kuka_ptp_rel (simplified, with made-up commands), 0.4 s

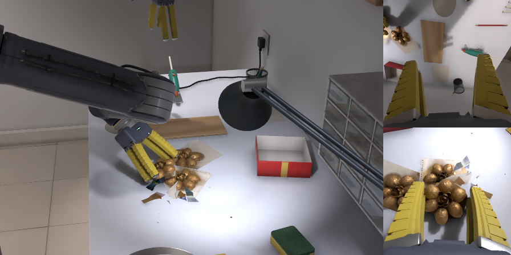R joints 68 6 -115 96 93 -139 24, 535 -74 37, 49 -55 -68, -76 -65 -2, 89. L joints 82 39 -73 85 127 -126 89, 665 280 306, 0 0 -100, 0 100 0, 110. Camera 141 -1226 805, 34 82 -47, 92 -38 0

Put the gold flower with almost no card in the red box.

R: PTP_REL {A1 2.88, A2 -0.06, A3 -0.57, A4 2.53, A5 3.98, A6 -1.27, A7 2.39}
R: GRIP(86.8)
